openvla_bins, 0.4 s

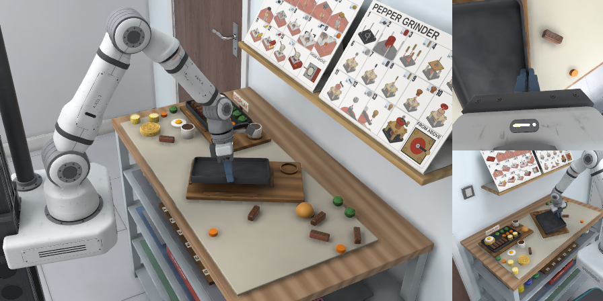R 13 82 1736, 17 92 34, -3 35 -94, 5. Base. Camera 1968, 0 -83 -55

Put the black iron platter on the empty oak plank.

128 140 139 152 136 131 0 128 128 128
